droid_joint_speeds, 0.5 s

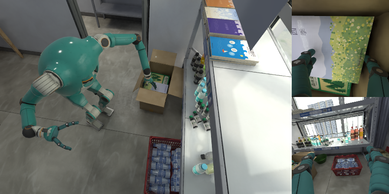R joints -12 15 55 138 120 -52 31, 331 -387 768, 91 41 -7, 40 -91 -8, 126, tips 0 -75 146, 12 74 147, -12 74 147. L joints 60 78 -75 89 58 -36 58, 425 442 351, 12 5 -99, -97 -19 -13, 123, tips 0 69 147, 12 -71 147, -12 -71 147. Torso joints 232. Base. Camera 827 -455 1592, -25 51 -83, 89 46 2

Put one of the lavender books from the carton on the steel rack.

[0.00, 0.00, 0.00, 0.01, 0.00, 0.01, 0.01, 0.00, 0.000, 0.000, 0.000, 0.000, 0.000, 0.000, 0.000, 0.000, 0.000, -0.04, -0.07, -0.02, -0.07, -0.31, 0.11, 0.23, 0.00, 0.000, 0.004, -0.004, 0.000, 0.000, 0.000, 0.000, 0.000, 0.000, -0.002, 0.000, 0.000, 0.000]
